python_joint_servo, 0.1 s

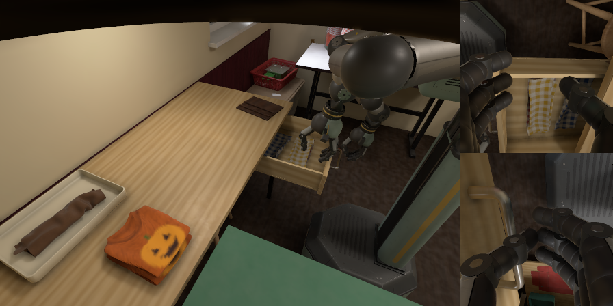R joints 63 3 -130 118 -73 -52 32, 210 -56 711, 18 0 -98, -98 0 -18, 0, tips 0 -7 144, 23 5 146, 0 7 147, -23 4 146. L joints 97 56 -117 142 -72 -21 -9, 351 239 903, 14 -1 -99, 99 -1 14, 46, tips 0 32 145, 23 -31 147, 0 -31 147, -23 -31 147. Torso joints 766. Base. Camera 331 966 1446, 32 -70 -64, -91 -42 1
right.servo_j([1.102, 0.044, -2.277, 2.064, -1.269, -0.905, 0.556])
right.gripper.move(0.000)
right.move_thumb(0.000, -0.007, 0.144)
right.move_index(0.023, 0.005, 0.146)
right.move_middle(0.000, 0.007, 0.147)
right.move_ring(-0.023, 0.004, 0.146)
left.servo_j([1.699, 0.982, -2.034, 2.473, -1.262, -0.369, -0.150])
left.gripper.move(0.046)
left.move_thumb(0.000, 0.032, 0.145)
left.move_index(0.023, -0.031, 0.147)
left.move_middle(0.000, -0.031, 0.147)
left.move_ring(-0.023, -0.031, 0.147)
torso.move(0.766)
base.move(0.000, 0.000, 0.000)

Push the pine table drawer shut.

right.servo_j([1.070, 0.038, -2.309, 2.018, -1.229, -0.962, 0.523])
right.move_thumb(0.000, -0.005, 0.143)
right.move_index(0.023, 0.005, 0.147)
right.move_middle(0.000, 0.004, 0.146)
right.move_ring(-0.023, 0.004, 0.147)
left.servo_j([1.715, 1.038, -2.033, 2.491, -1.273, -0.360, -0.185])
left.gripper.move(0.052)
left.move_thumb(0.000, 0.037, 0.145)
left.move_index(0.023, -0.035, 0.147)
left.move_middle(0.000, -0.035, 0.147)
left.move_ring(-0.023, -0.035, 0.147)
